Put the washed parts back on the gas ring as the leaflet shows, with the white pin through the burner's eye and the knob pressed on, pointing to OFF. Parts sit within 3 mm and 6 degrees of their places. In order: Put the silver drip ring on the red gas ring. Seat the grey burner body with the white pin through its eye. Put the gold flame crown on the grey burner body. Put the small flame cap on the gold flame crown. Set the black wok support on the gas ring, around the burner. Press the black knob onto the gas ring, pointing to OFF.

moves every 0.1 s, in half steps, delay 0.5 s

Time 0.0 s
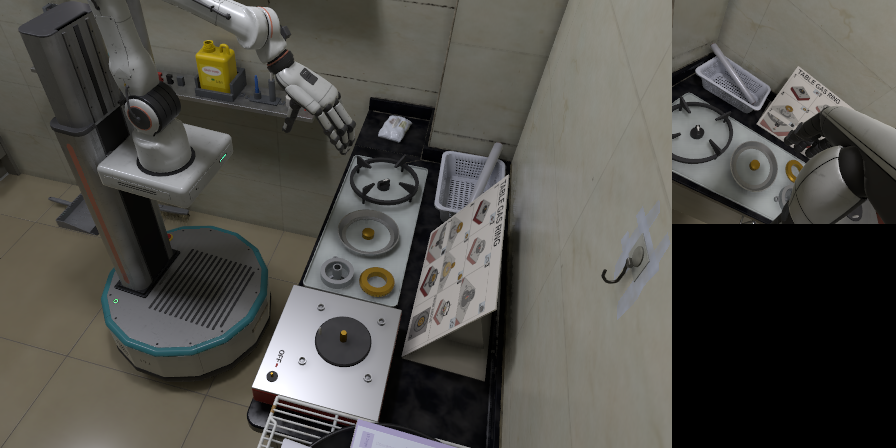C546 R491691512500600500594500467136t521485675i530648677m506649678r482650673l460647646e363610554

hold
Rt500498500i500503499m500501500
Rt500488495i500514493m500508495r500504498l500501499
Rt497477488i500525485m500514490r500515491l499508495
Rt500470480i500530476m500525481r500528481l497520485
Rt499475480i500522477m500524480r500526479l497525479
Rt501487487i500513486m500515486r500521480l497522478
Rt501495493i500505493m500511489r500510488
Ri500502497
Ri500498501m500502499r500499501l500502497
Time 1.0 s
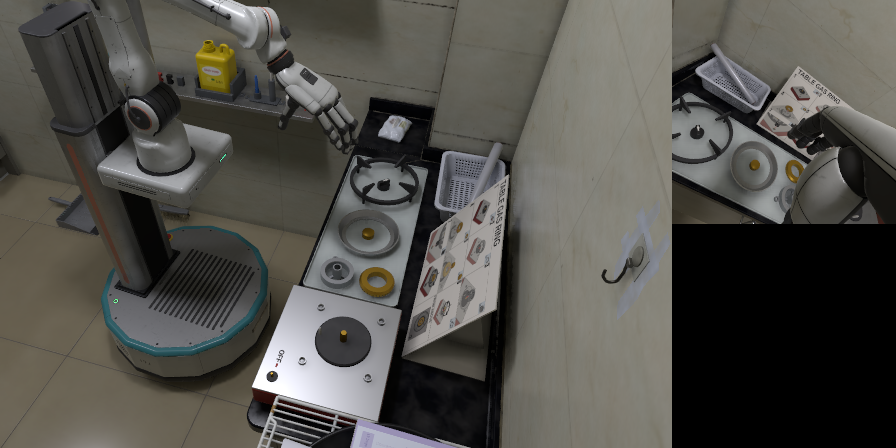C546 R491691512500600500594500467136t520456660i530676658m506670663r482671659l458661636e363610554

R503508497500504500500t500506504i500491509m500493508r500492508l502495506
R513520493502508499500t500510509i500489511m500490511r500489511
R524536490502514499500t500506506i500498501m500499500r500494506l500499501
R535552483501522498500t500516510i500492504m500495501r500496504l500499501
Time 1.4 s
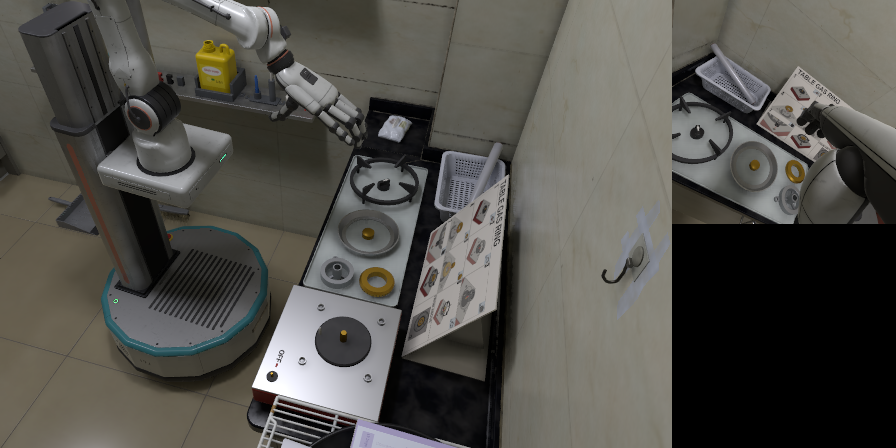C546 R491691512500600500594500467136t522448649i530684648m505684649r482685643l457675621e363610554

R542566481501528498500t500502500i500498503m500497503
R546572478503530495500t500500502i500498503m500497504
R550576477503532495500t500501502i500501499m500501499
R550578477501532496500t500519511i500491503m500496500l500502498
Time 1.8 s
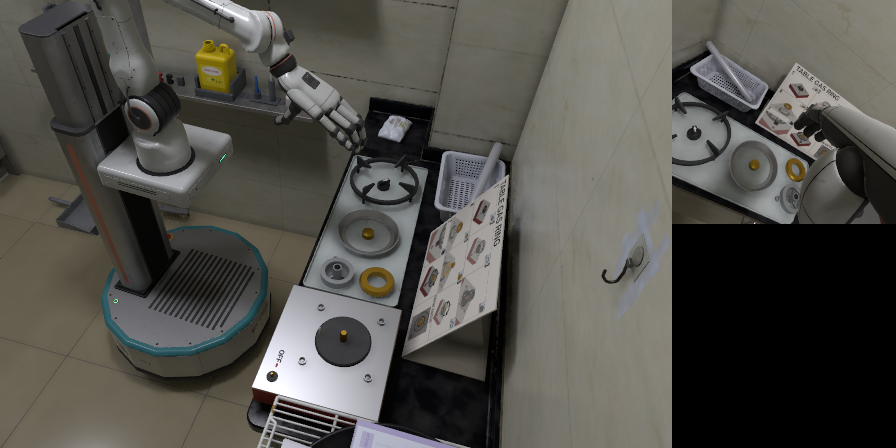C546 R494695511500600501592501461136t521455656i530675657m505677658r482676653l459670627e366610552

R552578478500532494500t500498500i500500501m500499502
R552576478500532494500t500502500i500498501m500498501
R550578477500532494500t501509504i500495503m500496502
R550576477498532494500t500494496i500503499m500501500
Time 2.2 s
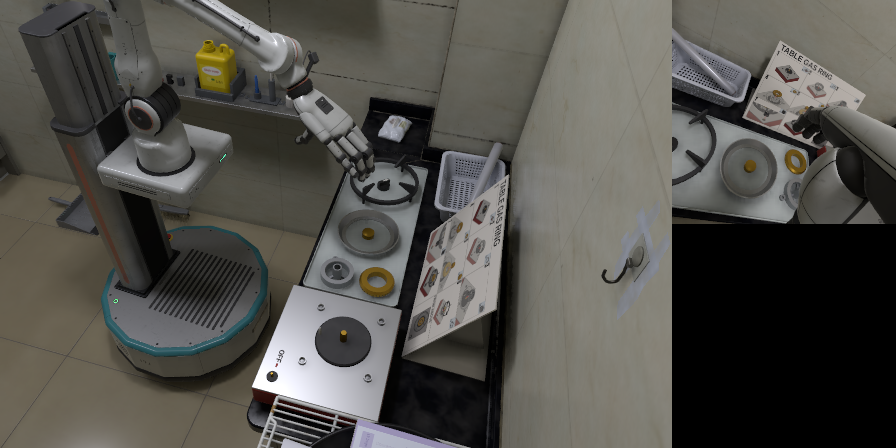C546 R504711506502600504581501441136t521460660i530673659m505675659r482674655l459668629e381609547

R546572480498530494500t500490495
R542566481498526494500m500503500
R533550483499522496500
R522532490499516496500
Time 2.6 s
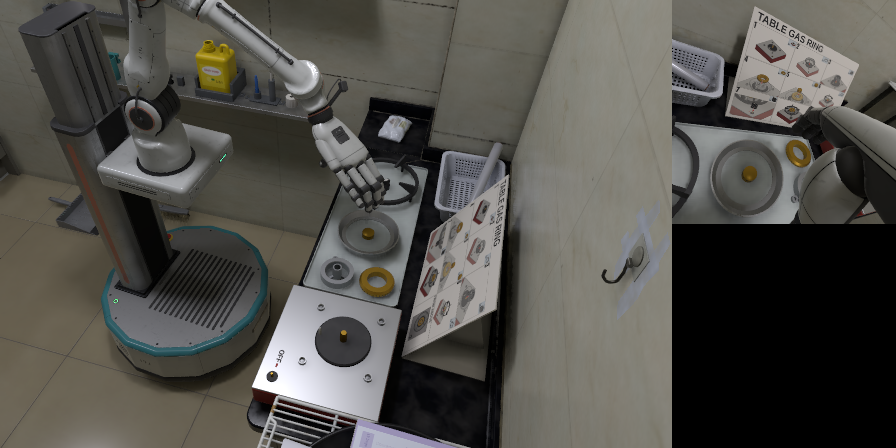C546 R516728501505600505564500423136t522468665i530668661m505671660r482674655l459670627e400612542

R513516495499508496500
hold
R499500498
hold
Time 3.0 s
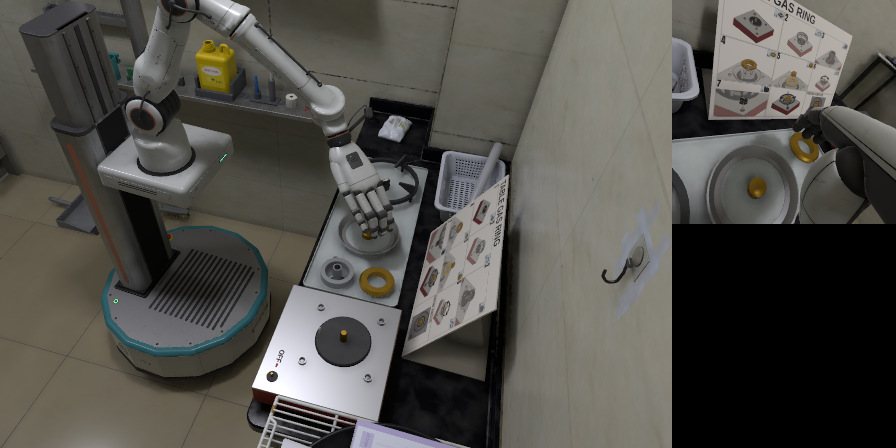C546 R525743497508600504547499412136t521459660i530673659m505674660r482674655l459670627e417619539

hold
hold
hold
R496496499
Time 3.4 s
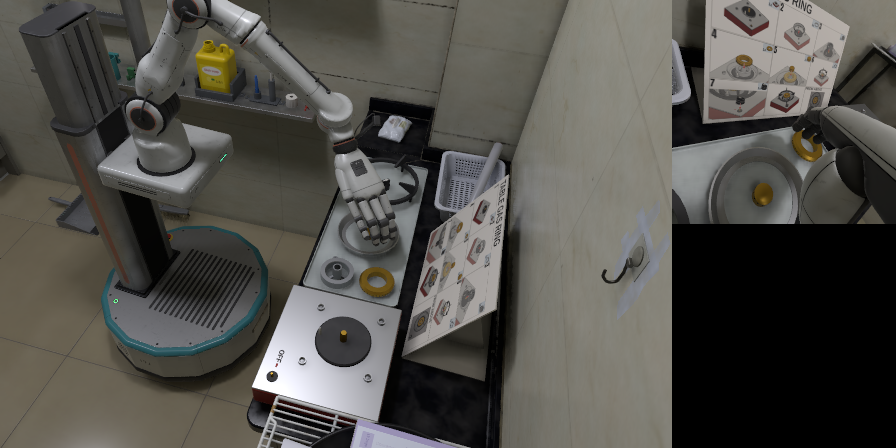C546 R527745496510599503544499410136t521458660i530673659m505674660r482674655l459670627e420621539

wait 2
R498498501
hold
R498500501
R499512498500502500500
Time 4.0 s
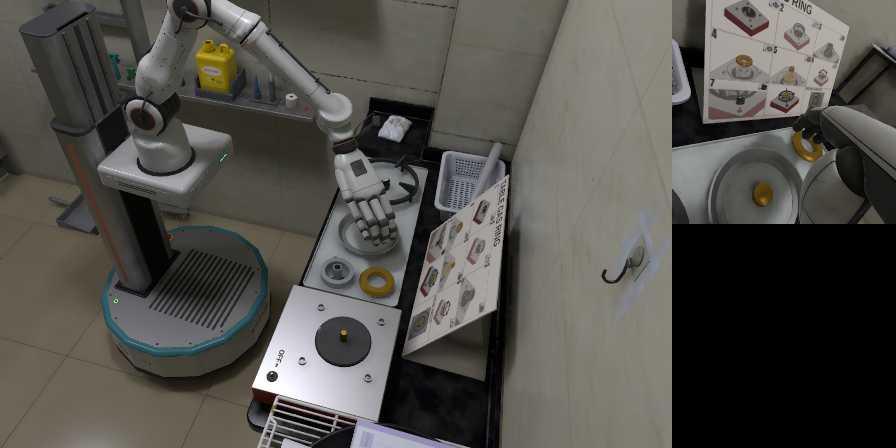C546 R527745496510599503544498410136t521458660i530673659m505674660r482674655l459670627e420621539

R501528498
R504544501
R507552504
R509548504
R507540504
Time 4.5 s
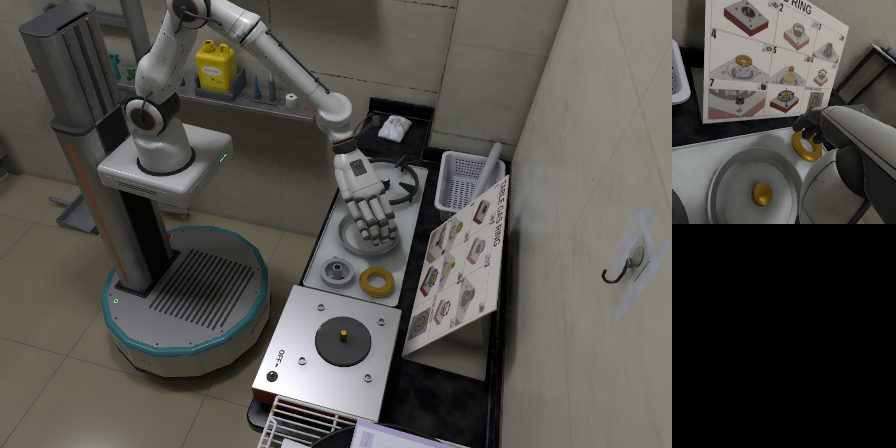C546 R527746496510599503543498410136t521458660i530673659m505674660r482674655l459670627e421621539

R502530501
R500520500
R498510499
hold
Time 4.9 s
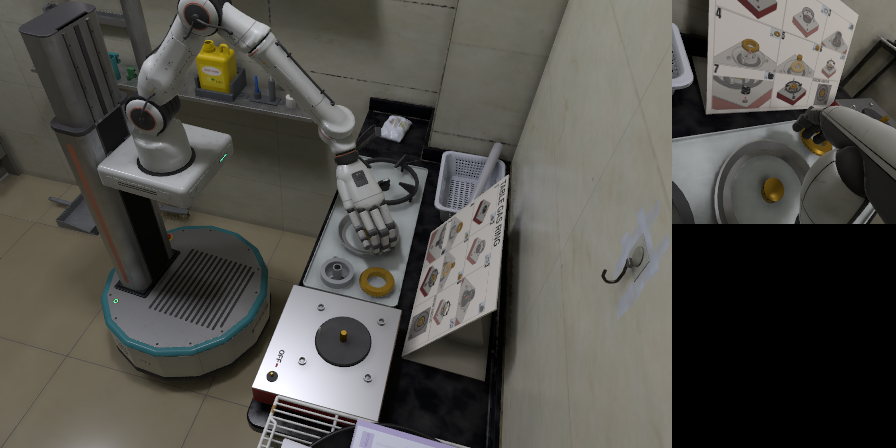C546 R529757496509600503543499410136t521458660i530673659m505674660r482674655l459670627e428626538

hold
Ri500499501m500499501l500499501
Rt500507504i500493506m500494506r500494505l501493506
Rt500512507i500488510m500488510r500489510l501488511
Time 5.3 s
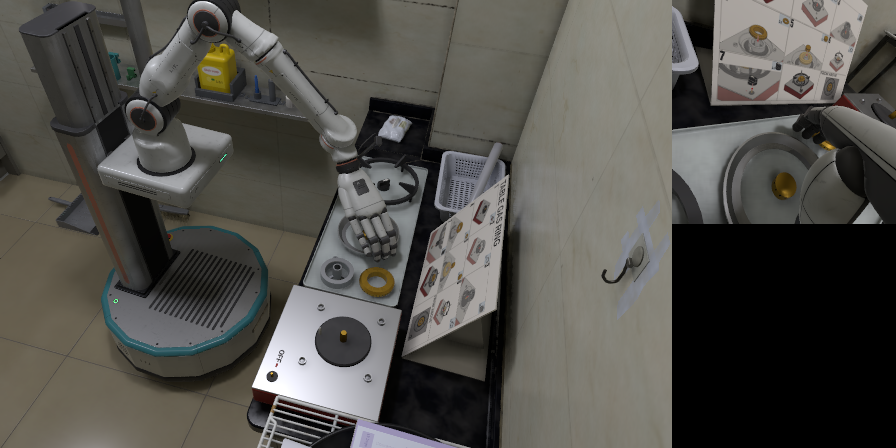C546 R529762497510599503543498410136t521458660i530673659m505674660r482674655l459670627e431628537

Rt500512507i500487510m500487510r500488510
Ri500487509m500487509r500488509l500491507
Rt500501501i500495503m500499500l500494504
Rt500498498i500497500m500499498
Rt500505502i499495500m500499498
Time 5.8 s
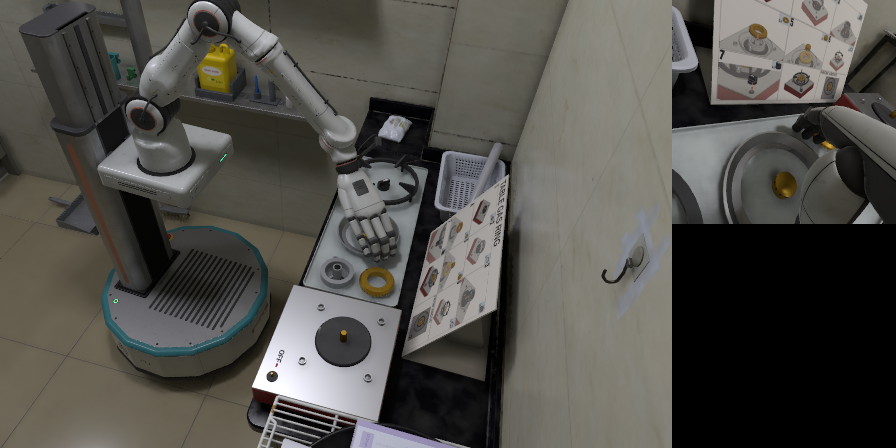C546 R529762497510599503543498410136t522462662i530670663m505670664r482671658l460666631e431628537

Rt500511504i499494501m500497500
Rm500496501
Rt500515504i500489505m500491504r500495503l500495504
R500498500i500487506m501489504r500496501
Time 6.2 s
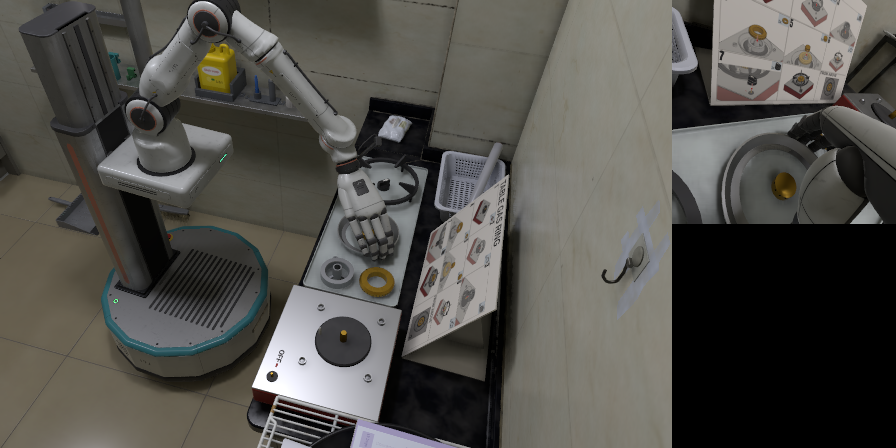C546 R529762497510599503543498410136t522468666i530660671m505661671r482658669l460654641e431628537

Rt498512503i500486506m501489504r500495501
Rt497512503r500495501
R498488499t496512503r501497501
R498472499
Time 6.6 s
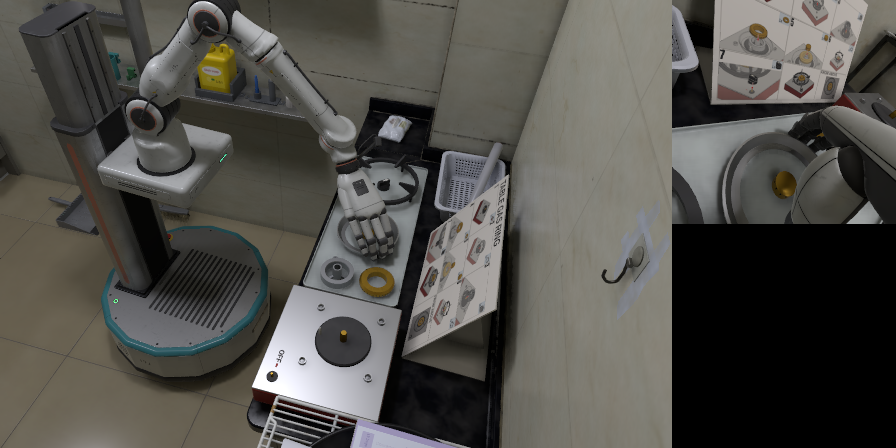C546 R529762497510599503543498410136t522471668i530661669m505662670r482657669l460654641e431628537

R494456485500504500500
R491446465500508500500
R488448445500510500500
R484454430500514500500
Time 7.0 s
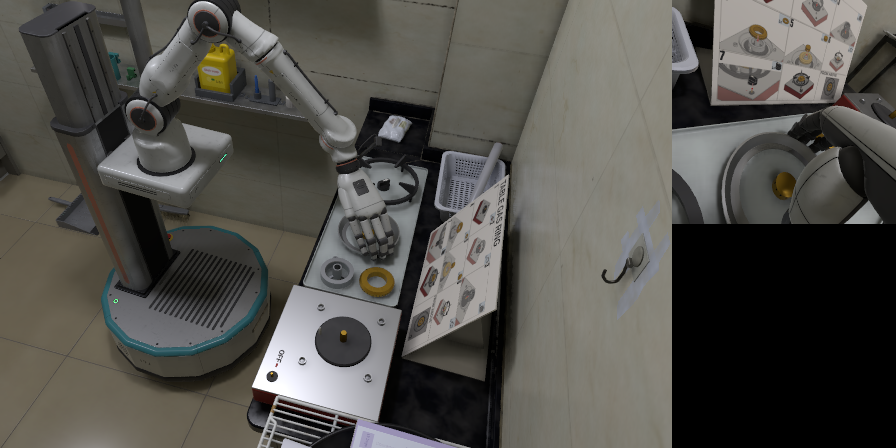C546 R530762497510599503543498410136t523472668i530661670m506661672r482656669l460649645e430628538

R481464418500518500500
R481466412500518500500t496511503i499487505r501495501
R478470409500518500500
R478472409500518500500
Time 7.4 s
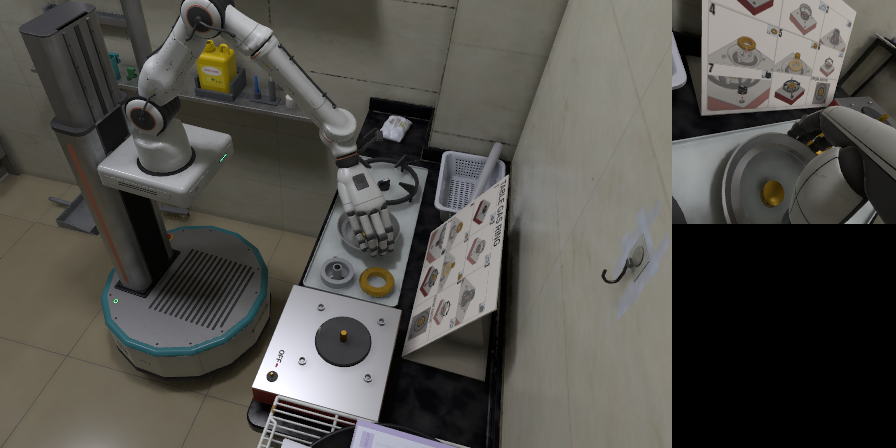C546 R529753492510599502539498408136t523472668i531661670m506661672r482657669l460649645e425624536

R480474408498520501500
R480474406498520501500
R480474406498520501500
R480472406498520501500
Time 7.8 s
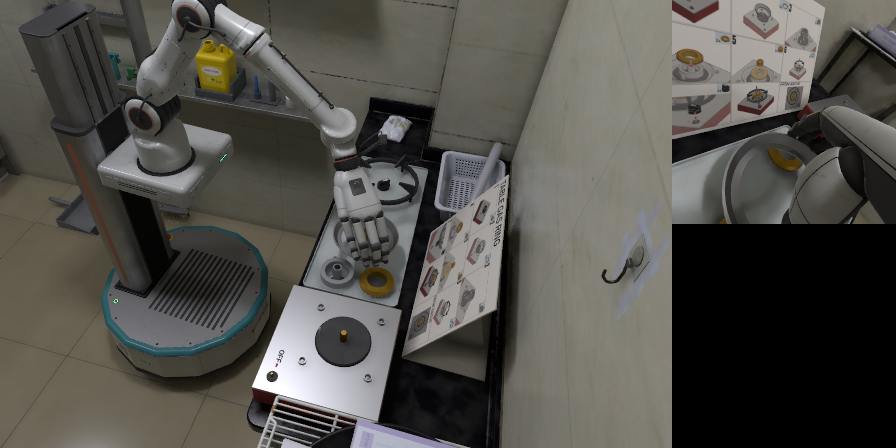C546 R525745473510599502527499404136t522472668i530661671m506661672r482656669l460649645e423624531

R478474409498520501500
R478472407498520501500
R480474406498520501500
R479472404498520499500
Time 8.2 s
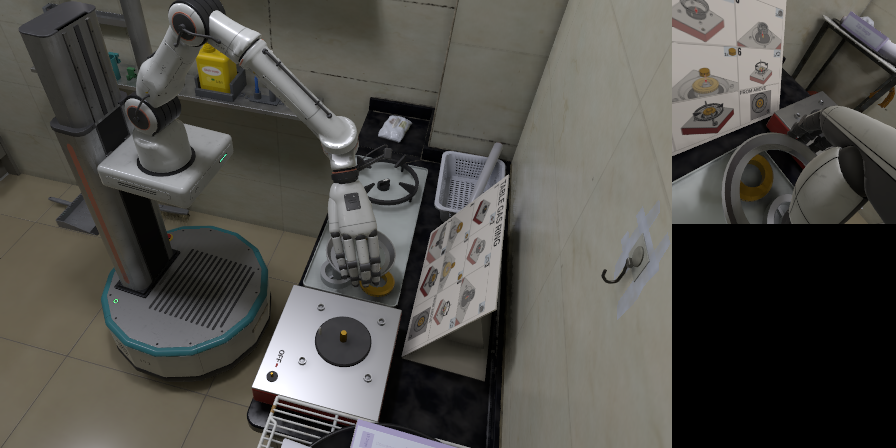C546 R520739450510599500511499401136t522472668i530661671m506661672r482656669l460649645e424626524

R481476410498518499500
R481478412496518501500
R482486416496518501500
R483496426498516501500t495512502i499488504
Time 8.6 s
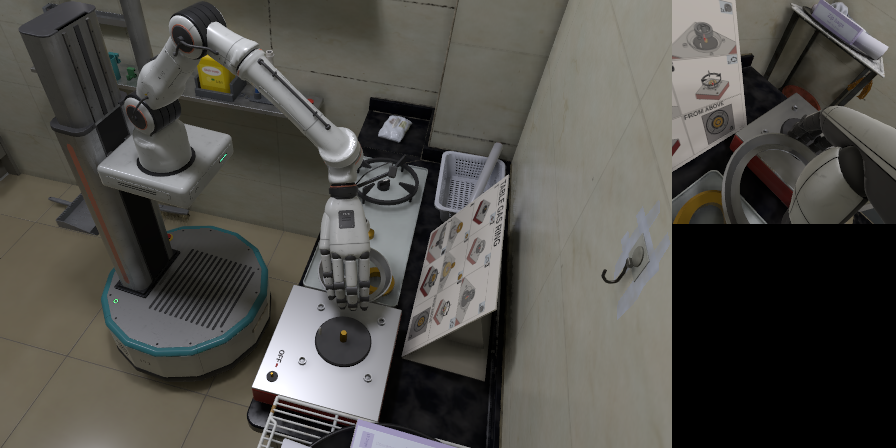C546 R516734432510600499497500400136t522472668i530661671m506661672r482656669l460649645e426631516

R484510440498514501500
R491528459498510499500
R494536479
R498534492
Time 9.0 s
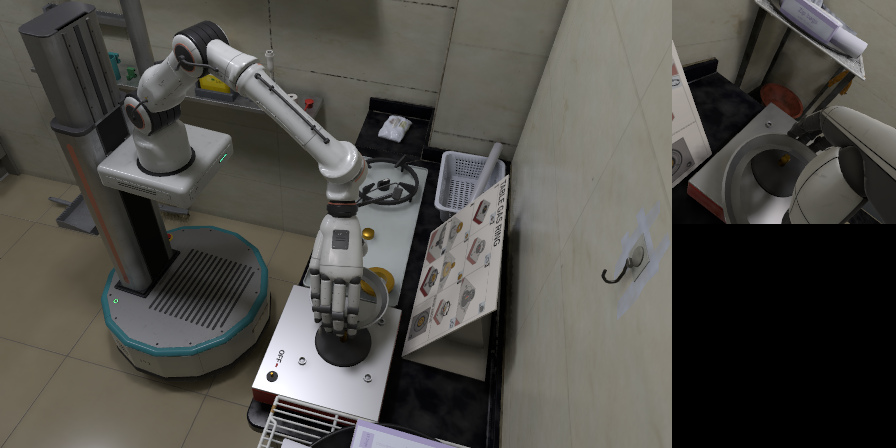C546 R512730411509600498483499401136t522472668i530661671m506661672r482656669l460649645e429639507

R500522500t497511503r501494502
hold
hold
hold
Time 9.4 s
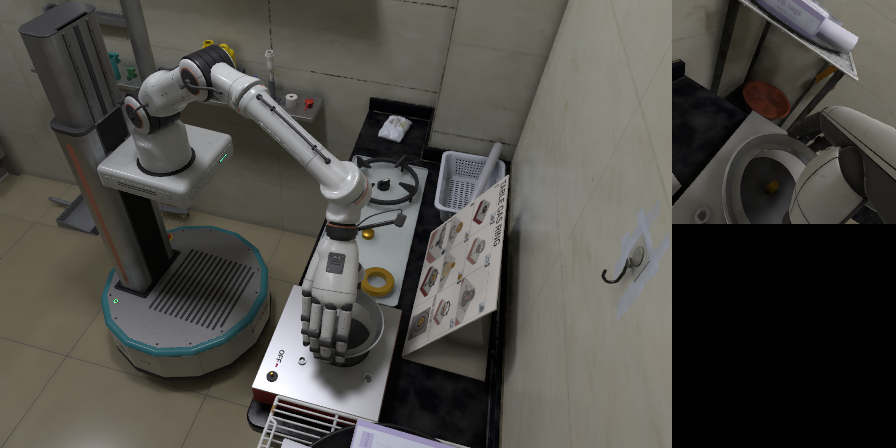C546 R510734399509600497474499403136t521472668i530661670m506661672r482657669l460649645e432647500

hold
hold
Ri498489504m500490502r502493502
R499496504
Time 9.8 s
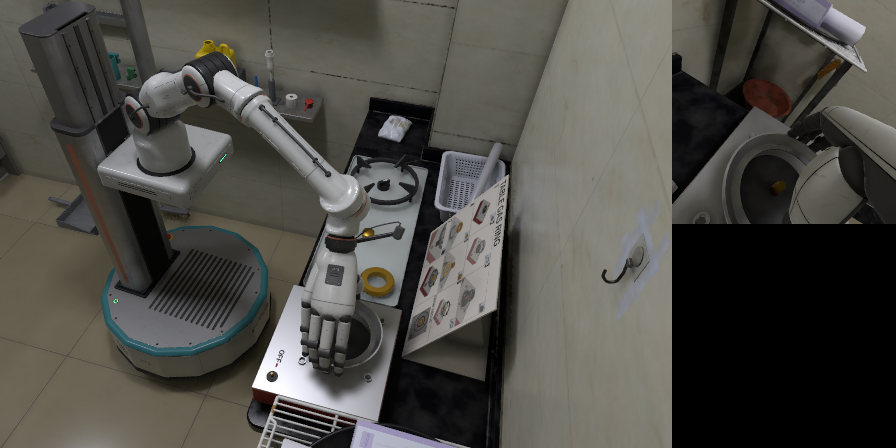C546 R510738398509599496474499403136t521472668i530661670m506661672r482656669l460649645e432647500

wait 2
R498500501
R500508500499500498500
R502516501497500497500
R502520501497500497500
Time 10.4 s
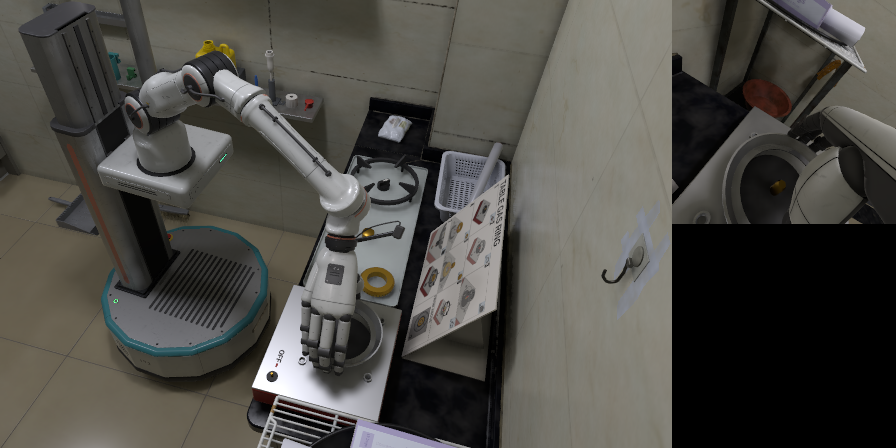C546 R510738399509599496474498403136t521472668i530661670m505661672r482656669l460649645e432647500

R501520502
R498518501
R498516501
hold
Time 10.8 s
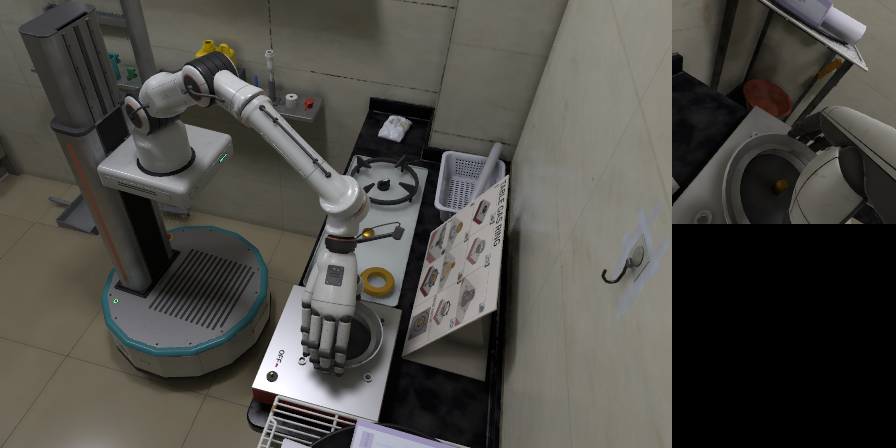C546 R510741398511599495474498403136t521472668i530661670m505661672r482656669l460649645e432648500

hold
hold
R499498502t496510504i499493503m501493502r501495502
Rt497503501i500498501m500498501r500498501
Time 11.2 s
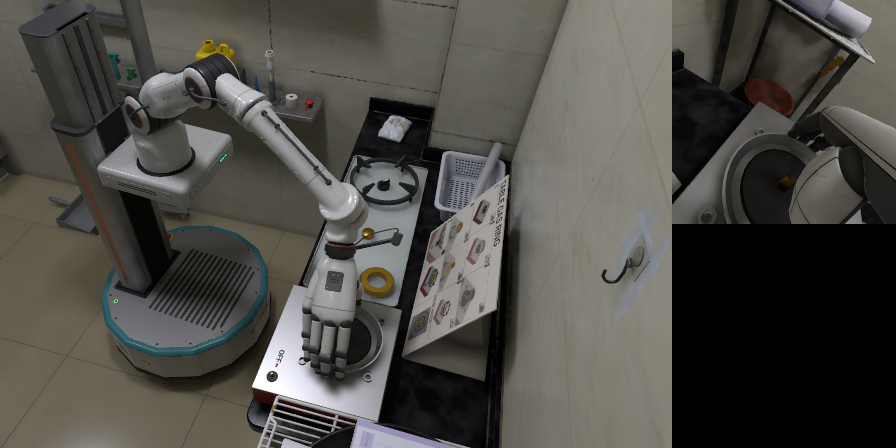C546 R511745398511599495474498403136t521472668i530661670m505661672r482656669l460649645e433649500

Rt500500499i500501500m500501500r500501500
R498500501t498499499i500501499m500501499r500501499l500502499
Rt503498498i500501498m500501498r500502498l500503498
Rt501498499i500502498m500502498r500502498l500503498
Rt502495497i500507494m500506494r500507494l500507495
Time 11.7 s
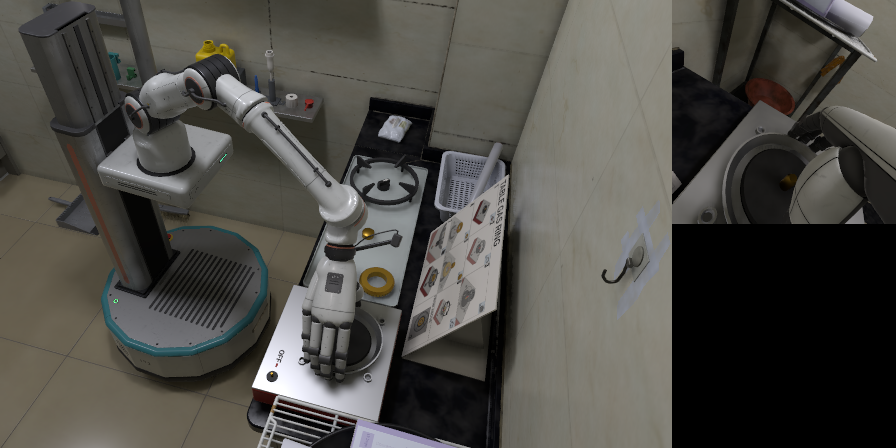C546 R511745398511599495474498403136t521471668i530662670m506662672r482657669l460649645e433649500

Rt495491495i500509492m500509491r500513490l500513490
Rt499493496i500506494m500507494r500510492l501512491
Rt500497498m500503497r500506495
R499494502l499507494
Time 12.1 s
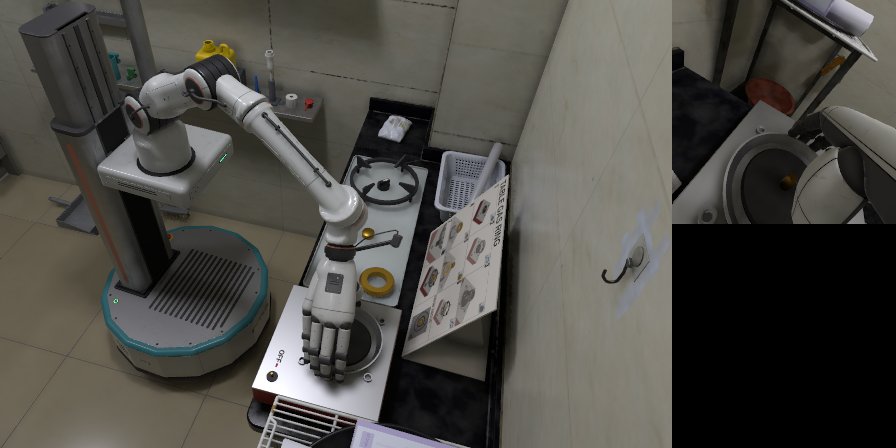C546 R511745398511599495474498403136t523468666i530664668m506664670r482660667l460650644e433649499

R499484502i499499500m500499500l498506495
R499470502l499504496
R498456501
R498450501
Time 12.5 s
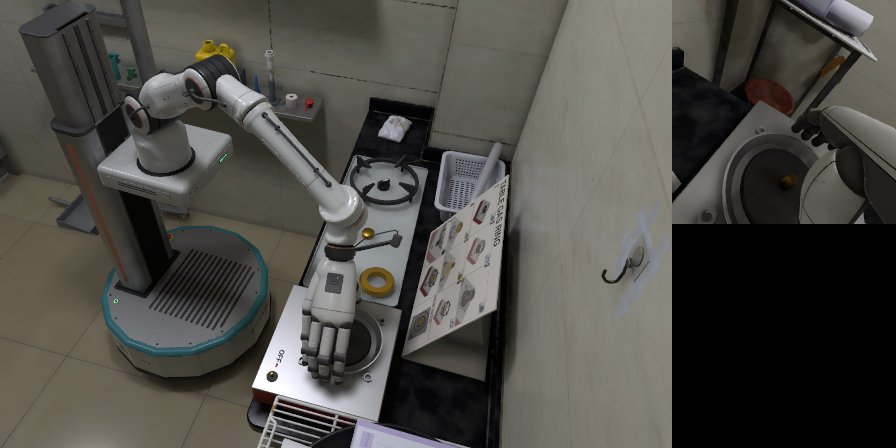C546 R511745398511599495474498403136t521460662i530671661m505672663r482671658l461662635e433649499

R499456502
R499468502
R499484502
hold
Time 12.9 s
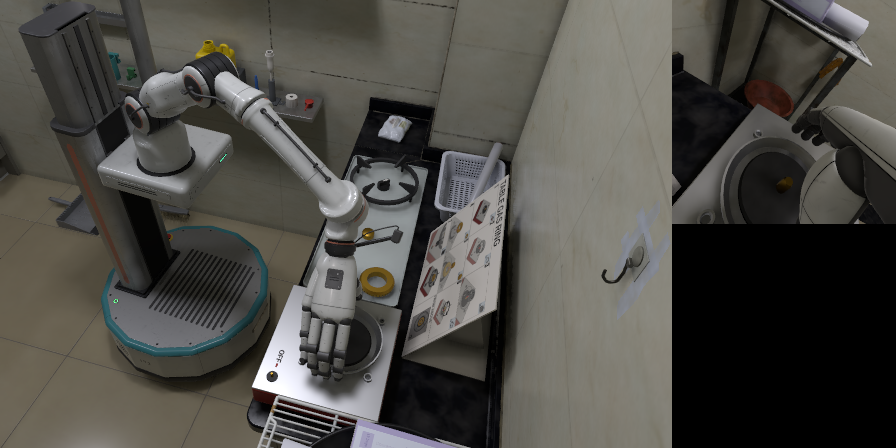C546 R511740398511599494474497403136t521461662i530670661m505671662r482671657l460665632e432647500

hold
hold
Rt500503502i499497503m500490503r500498501
Rt501509507i496491509m500448502r500472507l500491507
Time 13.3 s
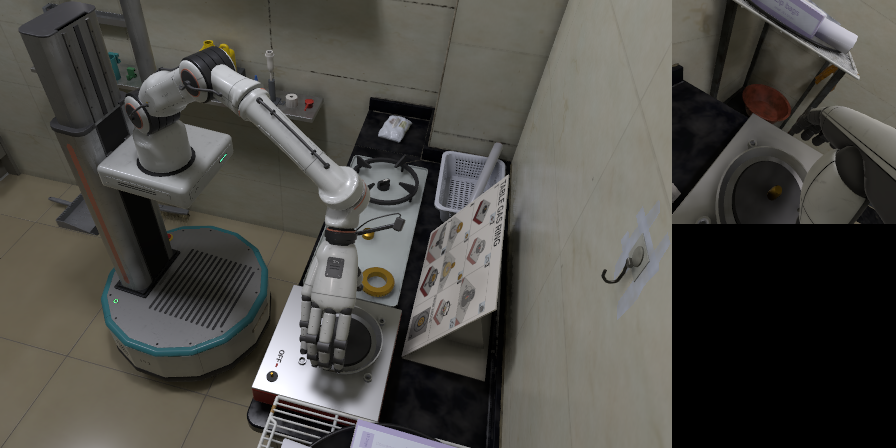C546 R510733398511599494474498403136t521461662i530670661m505671662r482672657l460665632e431645501

Rt501516511i493483513m501408476r501413492l503449519
Rt497519510i493481511m503412450r503397457l508403495
Rt501515506m504449446r504426436l509406449
Rt500508503r502472453l506450435
R498496501m500496488r501495481l502490463
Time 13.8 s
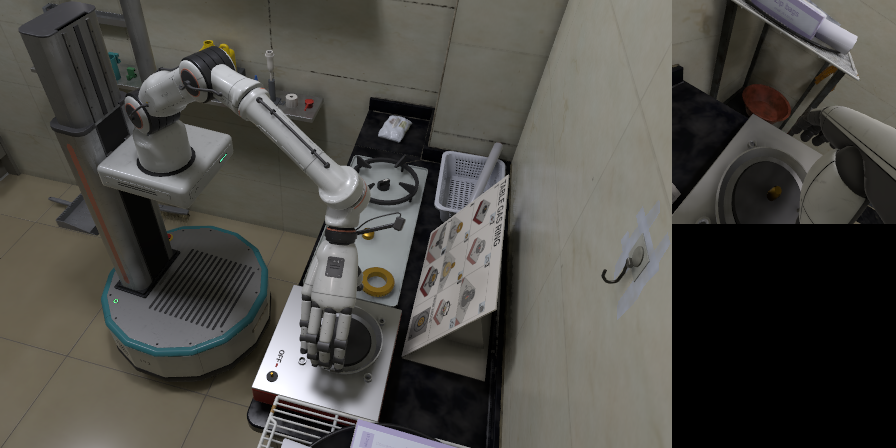C546 R511733398511599495474498403136t521464664i528668665m505652666r482663660l461662635e431645501

Rm500498495r500499496l501500491
Rr501500497l501500497
Rr501500497
Rr500500497
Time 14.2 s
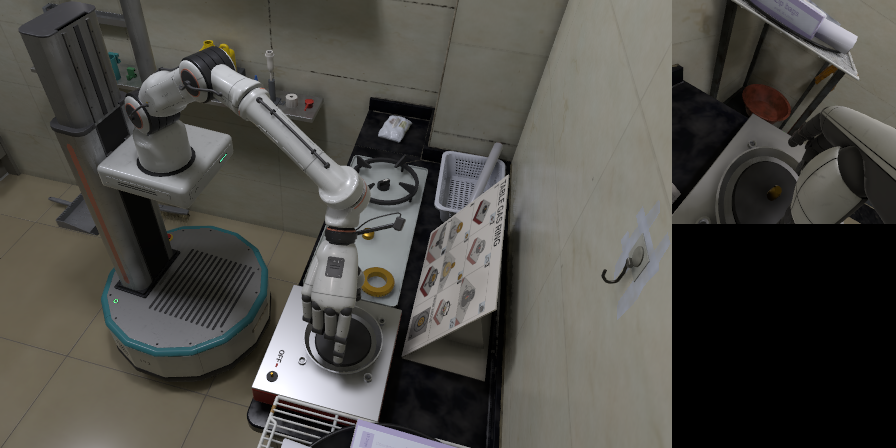C546 R511733398511599495474498403101t522484675i521649676m509563610r485558604l470554599e431645501

Rr500500497l500500498
Rr500500497l500500498
Rr500500497
R499490504499502498500t500505501i500488502
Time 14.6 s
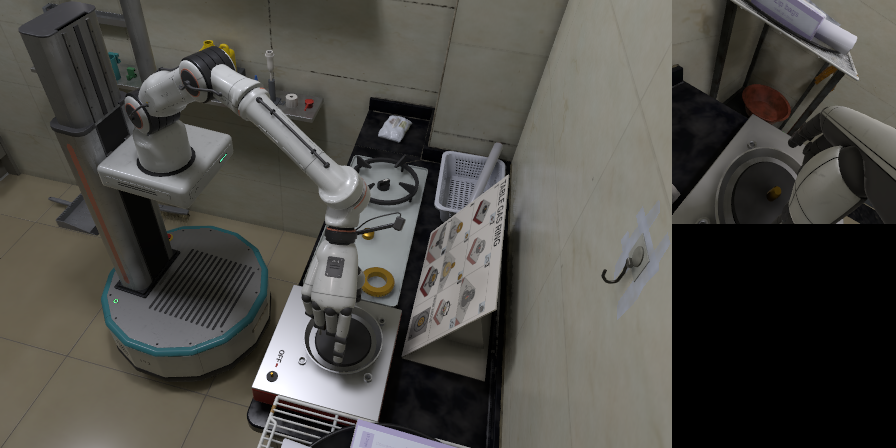C546 R510733398511599495474498403100t521484675i521649676m509561605r486557598l470555587e431645501

R500478506t500510501i500482502
R497472519499506498500t500512501i500483501
R493480543499516496500t500513500i500494500
R490492565498524494500t500503500i500497500
R490502573498528494500t500508501i500491501m500500498r500501498l500501498
R490512579498530494500t500505500i500498500m500501500r500500499l500501500
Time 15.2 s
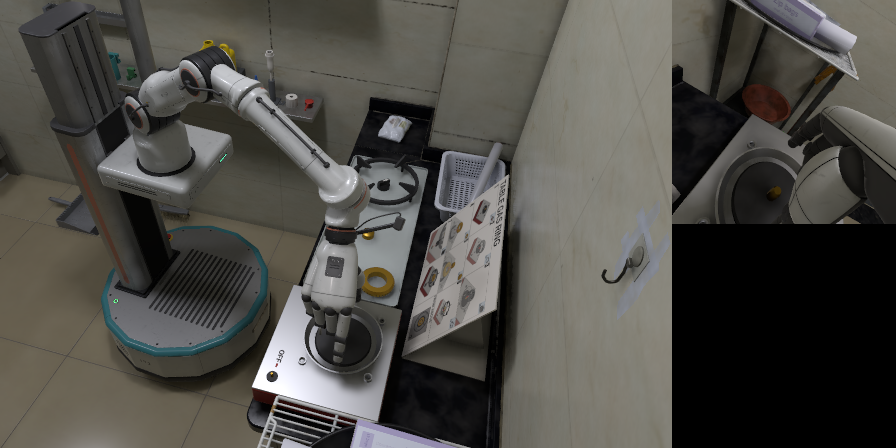C546 R511732399512599494473498404092t521487676i521641677m509561605r486557594l470555585e431644502

R489518584498532494500t500508501i500495501m500500499r500500499l500500499
R489520584498532494500t500501500i500504500m500500501r500500501l500500501
R489520584497532495500m500500501
R489522584497532497500
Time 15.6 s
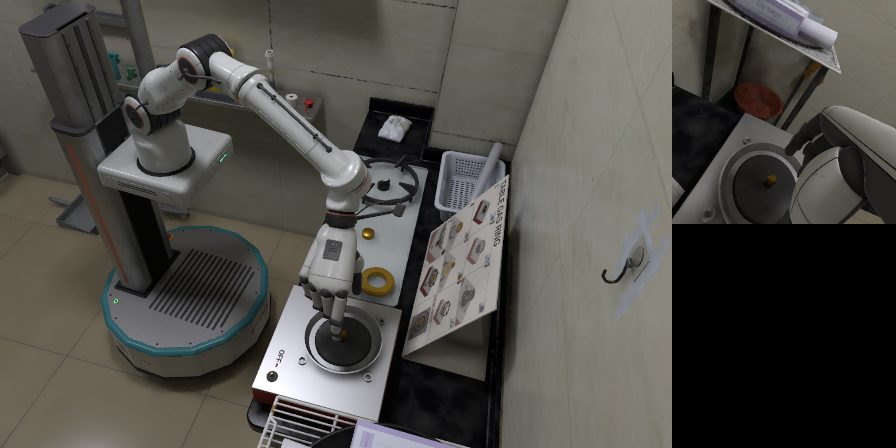C546 R509729410515598491458498409073t521500677i521627678m509561605r486557594l470555584e429638509

R489522586499532496500
R489522586498532494500
R491522585497532495500
R491524583497530497500
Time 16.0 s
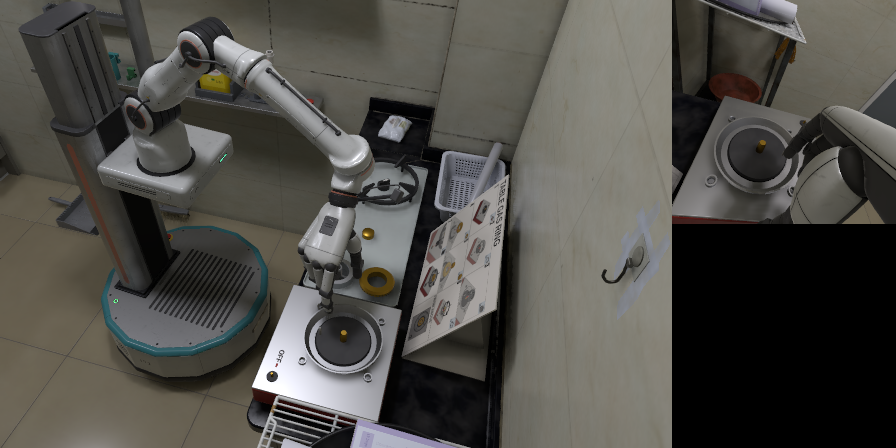C546 R507733428518597484437498422068t522505677i521627678m509562605r486557594l469556584e430634517

R490526579497530497500
R490528573497528497500
R492532564498524499500
R493536552498520499500
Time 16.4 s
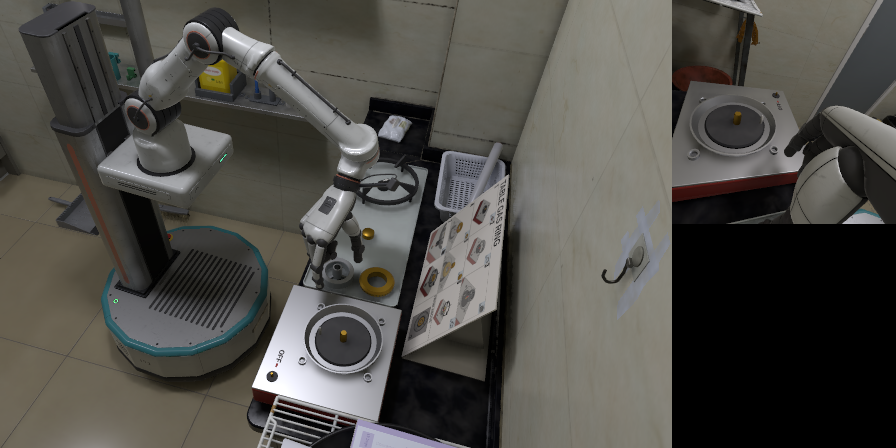C546 R505737446518596476420500440069t521505677i521628678m509562605r486557594l469556585e432633524

R497534528500512500500
R499526511502504499500
R498512501
hold
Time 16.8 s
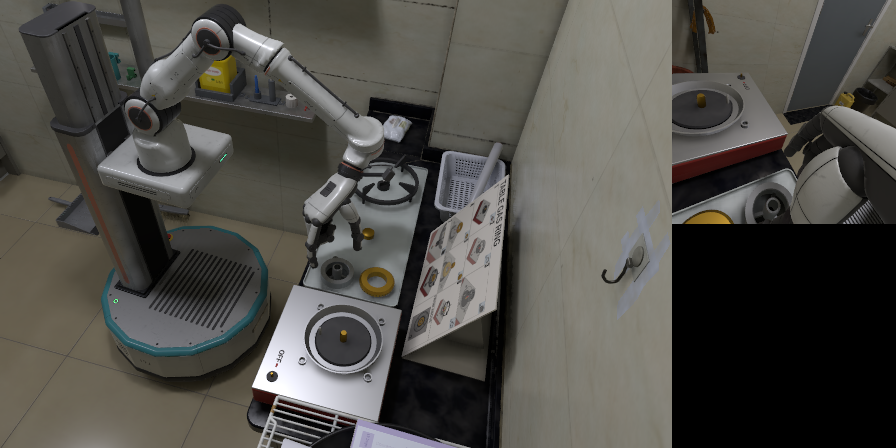C546 R504742460515594470411500455069t522505677i521628678m509562605r486557594l469556585e436635529

hold
hold
R498498501
hold
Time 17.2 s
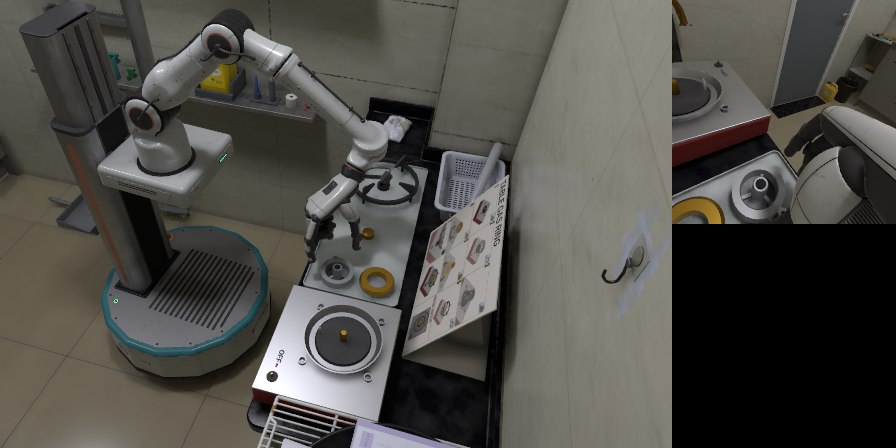C546 R503749466513594468407500462069t521505677i521628678m509562605r486557594l469556585e439637529

R498498499
hold
hold
hold
R501512489500502500500
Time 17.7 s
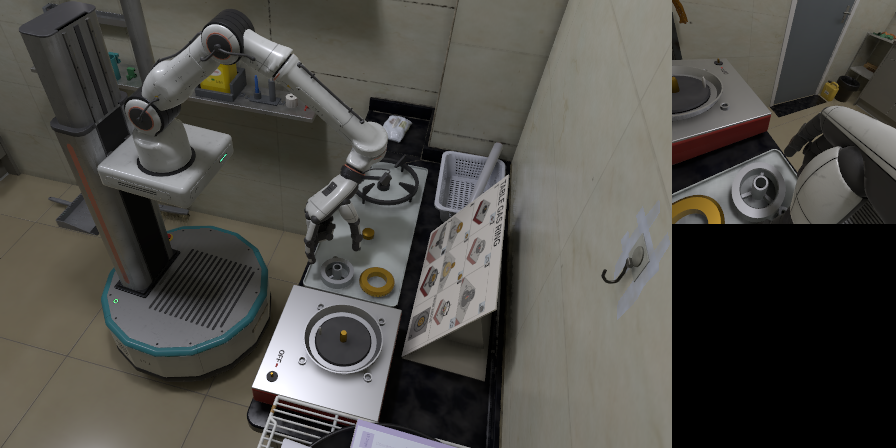C546 R503749465513594468407500462069t521505677i521628678m509562605r486557594l469556585e439637529

R507526478500504500500
R509536473500506500500
R508538475500506500500
R504536484
R500528494
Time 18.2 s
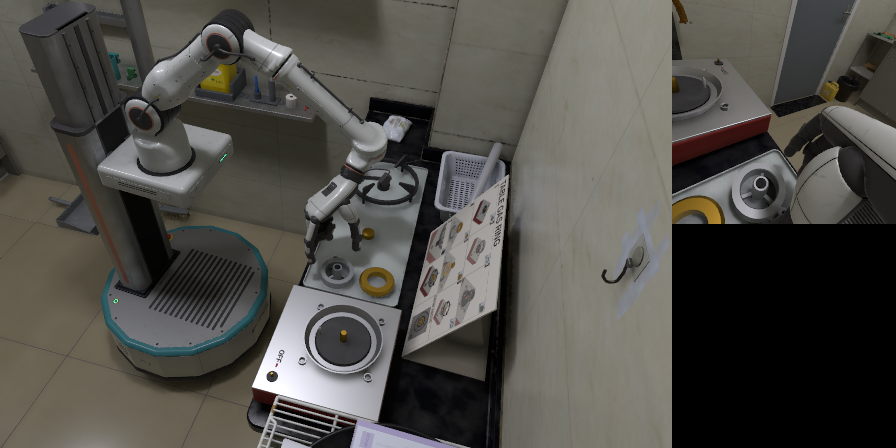C546 R503751464513594468407500463069t521505677i521628678m509562605r486557594l469556585e440638528

R500516500
hold
hold
hold
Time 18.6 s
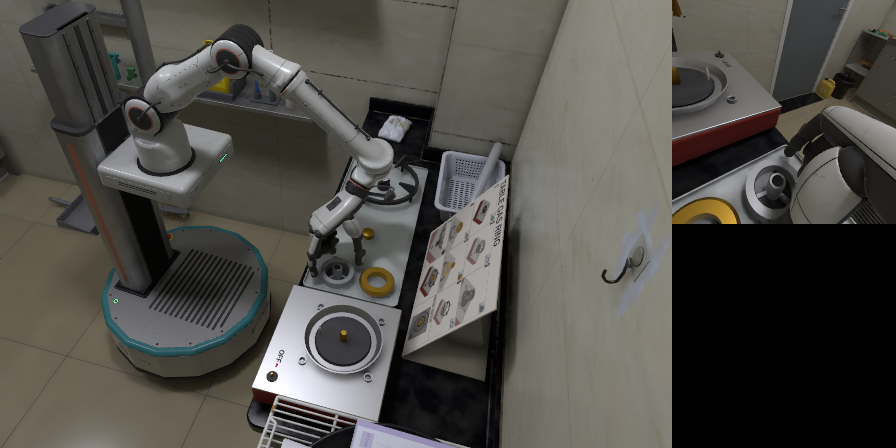C546 R505759459511594468406500466069t521505677i521628678m509562605r486557594l469556585e445645525

Rt500501500i500499500
Rt500503500i500497500
hold
Ri500497500
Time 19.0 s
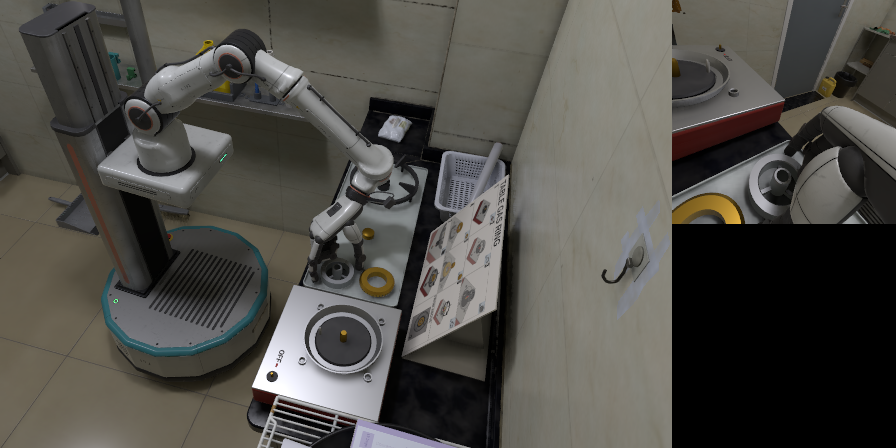C546 R506761459512594468406500466064t522508677i521624678m509562605r486557594l469556585e445646524

Rt499503500i500497500
Ri500496500
hold
Rt500503500i500496500
Ri500496500
Ri500496500
Rt500503500i500501500
Rt500503500
Rt500503500
Rt500504500
Ri500501500
Rt500504500
hold
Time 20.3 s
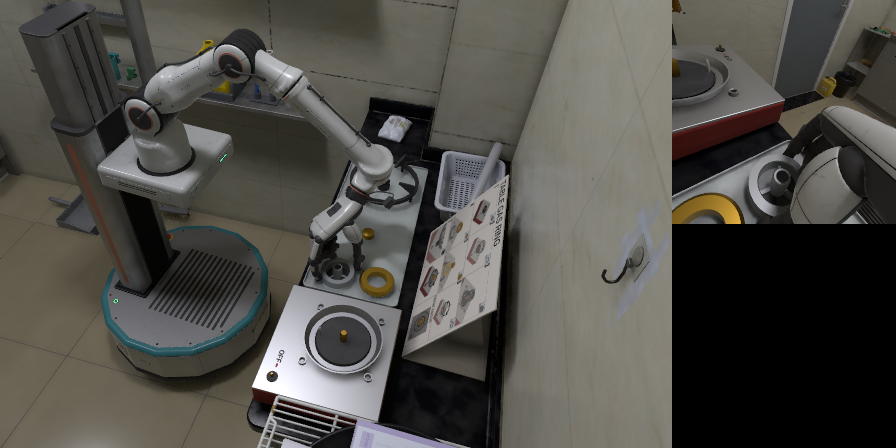C546 R506761459512594468406500466057t522513677i521620678m509562605r486557594l469556585e445646524

Rt499504500i500501500
hold
Rt500499500
Rt500507499i501492500m500500498r500500498l501500499
Rt500516498i501483499m500499495r500500496l501501496
Rt501523497i502477498r500500496
Rm500500495r500500496l501501496
Rt502525497i502476498m500500495r500500496l501501497
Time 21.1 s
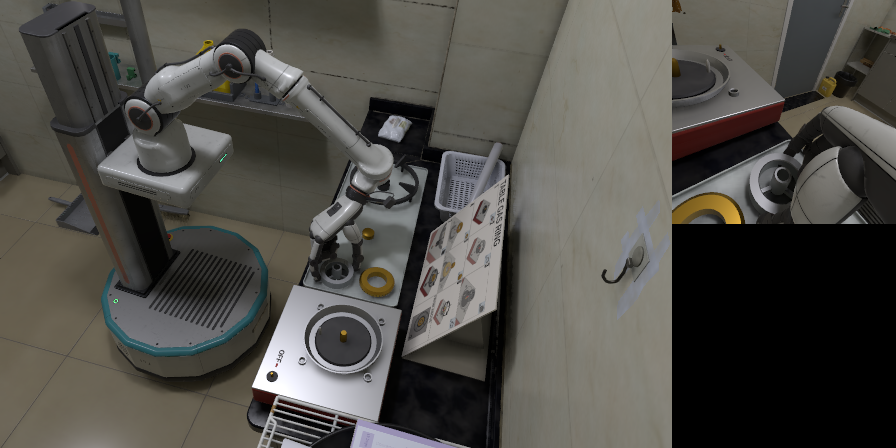C546 R506761459512594468406500466056t522515677i521622678m509562605r486557594l469556585e445646524

Rt501524497r500500496l501501497
Rm501500496r500501496l500501497
R498496499m501500496r500501496l500500497
R498482499m500500496r499501496l500501497
R498462501m500501496r499501496l500501497
